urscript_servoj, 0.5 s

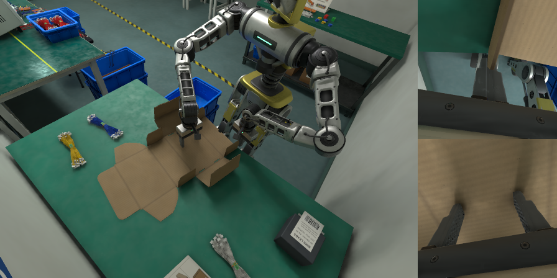R joints 70 7 -98 68 76 -73 -26, 466 -4 15, 0 0 -100, 100 0 0, 69. L joints 60 48 -99 126 54 -78 84, 279 155 25, 0 0 -100, 0 -100 0, 0. Torso joints 441. Base. Camera 806 457 787, -44 -43 -79, -78 62 9
servoj([1.2287, 0.1274, -1.7190, 1.1784, 1.3196, -1.2758, -0.4529]) # right
rq_move(94) # right
servoj([1.0439, 0.8393, -1.7280, 2.2023, 0.9475, -1.3632, 1.4595]) # left
rq_move(255) # left
set_torso([0.441])
set_base([0.000, 0.000, 0.0000])

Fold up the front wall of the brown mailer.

servoj([1.2127, 0.1182, -1.7266, 1.1514, 1.3139, -1.2591, -0.4642]) # right
servoj([1.0476, 0.8437, -1.7249, 2.1960, 0.9571, -1.3597, 1.4473]) # left
set_torso([0.440])
set_base([0.000, 0.000, -0.0001])
